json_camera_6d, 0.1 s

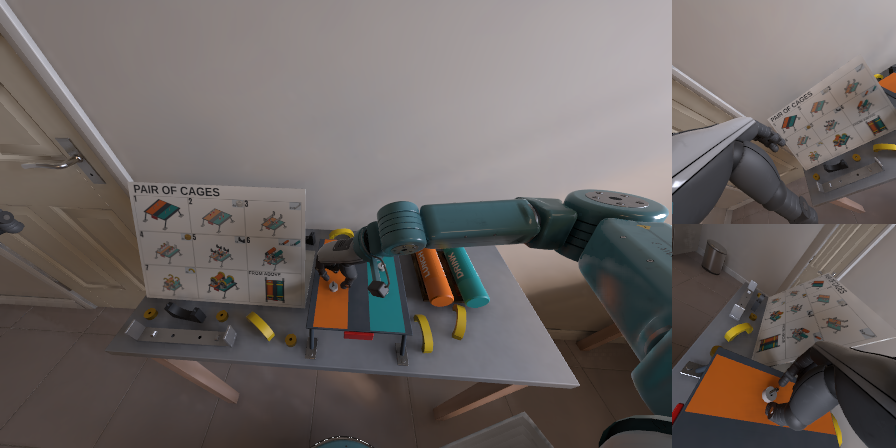R -2 127 505, -1 74 68, -89 -32 33, 16, tips 15 26 123, 15 69 125, 6 44 73. L -368 35 215, 0 73 68, 20 67 -72, 93, tips 15 7 124, 21 -100 125, 4 -101 125. Base. Head -15 43. Camera 1329, 0 -73 -68
{"right": {"position": [-0.002, 0.127, 0.505], "rotation": [-0.457, 0.598, -0.659, -0.890, -0.318, 0.328], "gripper": 0.016, "thumb": [0.015, 0.026, 0.123], "index": [0.015, 0.069, 0.125], "middle": [0.006, 0.044, 0.073]}, "left": {"position": [-0.368, 0.035, 0.215], "rotation": [0.979, -0.140, 0.145, 0.201, 0.665, -0.719], "gripper": 0.093, "thumb": [0.015, 0.007, 0.124], "index": [0.021, -0.100, 0.125], "middle": [0.004, -0.101, 0.125]}, "base": [0.000, 0.000, 0.000], "head": [-0.268, 0.748]}

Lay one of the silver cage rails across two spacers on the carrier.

{"right": {"position": [0.003, 0.114, 0.502], "rotation": [-0.457, 0.598, -0.659, -0.890, -0.317, 0.329], "gripper": 0.020, "thumb": [0.015, 0.022, 0.124], "index": [0.015, 0.072, 0.125], "middle": [0.006, 0.044, 0.074]}, "left": {"position": [-0.367, 0.032, 0.212], "rotation": [0.989, -0.102, 0.104, 0.146, 0.672, -0.726], "gripper": 0.074, "thumb": [0.015, -0.005, 0.124], "index": [0.021, -0.088, 0.125], "middle": [0.004, -0.089, 0.125]}, "base": [0.000, 0.000, 0.000], "head": [-0.267, 0.748]}
